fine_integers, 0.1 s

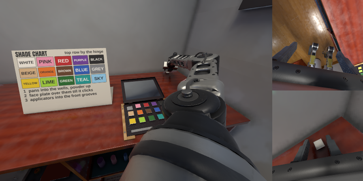R 223 -911 39, 24 -73 -64, -95 -30 0, 46. L 442 147 253, 0 0 -100, 0 -100 0, 110. Base. Head -60 34. Camera 84 -77 350, 41 -72 -57, -87 -50 0
22307,-91109,3862,19875,-14548,9411,4577,44204,14659,25327,31410,9,3,11000,0,0,0,-10520,6012

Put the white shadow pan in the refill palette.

22257,-91023,2563,19880,-14555,9407,4577,44200,14658,25329,31409,8,7,11000,0,-1,2,-10495,6001
